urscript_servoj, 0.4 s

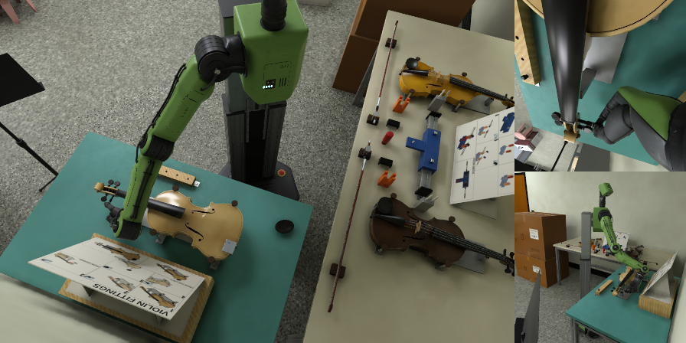R joints 13 41 47 -92 -56, 224 -634 112, -80 -59 -11, 11 2 -99, 0, tips 15 40 123, 16 57 125, 7 45 63, -10 42 56. Torso joints 855. Base. Camera 775 -236 1289, -43 13 -89, 23 97 3
servoj([0.2318, 0.7121, 0.8123, -1.6023, -0.9853])
rq_move(255)
set_thumb([0.015, 0.040, 0.123])
set_index([0.016, 0.057, 0.125])
set_middle([0.007, 0.045, 0.063])
set_ring([-0.010, 0.042, 0.056])
set_torso([0.855])
set_base([0.000, 0.000, 0.0000])

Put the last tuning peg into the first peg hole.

servoj([0.2063, 0.7122, 0.8420, -1.6178, -0.9709])
set_thumb([0.016, 0.048, 0.120])
set_index([0.017, 0.050, 0.122])
set_middle([0.007, 0.044, 0.063])
set_base([0.000, 0.000, -0.0002])
